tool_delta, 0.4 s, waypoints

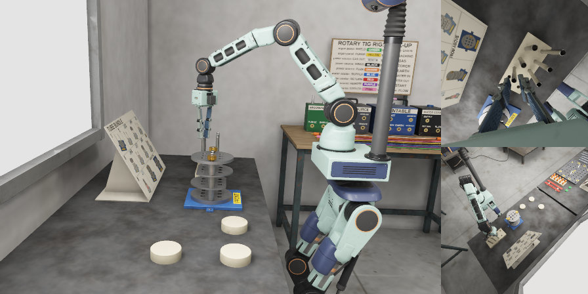R -60 321 1597, 0 100 -1, 72 1 70, 22. Base. Camera 1360, 1 23 97, 100 -4 0

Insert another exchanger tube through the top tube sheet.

R500500504500501500500 B500500500
